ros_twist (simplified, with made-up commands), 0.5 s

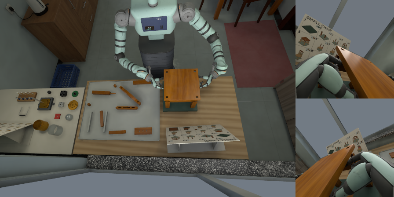R 492 68 987, 0 98 -20, 100 1 0, 56, tips 13 -10 103, 13 79 106, 5 37 62. L 491 305 987, 1 -98 -20, -100 -1 0, 57, tips 14 6 103, 12 -90 103, 5 -37 63. Base. Camera 1016 74 2007, -37 -12 -92, -2 99 -12

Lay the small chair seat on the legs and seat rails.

right_twist: {linear: {x: 0.003, y: -0.001, z: -0.001}, angular: {x: -0.01, y: 0.00, z: 0.01}}
right_gripper: {position: 0.056}
right_thumb: {thumb_x: 0.000, thumb_y: 0.000, thumb_z: 0.000}
right_index: {index_x: -0.001, index_y: 0.001, index_z: 0.001}
right_middle: {middle_x: 0.000, middle_y: 0.000, middle_z: 0.000}
left_twist: {linear: {x: -0.001, y: 0.000, z: 0.000}, angular: {x: 0.00, y: 0.00, z: 0.01}}
left_gripper: {position: 0.057}
left_thumb: {thumb_x: 0.000, thumb_y: 0.000, thumb_z: 0.000}
left_index: {index_x: 0.000, index_y: 0.000, index_z: 0.000}
left_middle: {middle_x: 0.000, middle_y: 0.000, middle_z: 0.000}
cmd_vel: {linear: {x: 0.000, y: 0.000}, angular: {z: 0.000}}
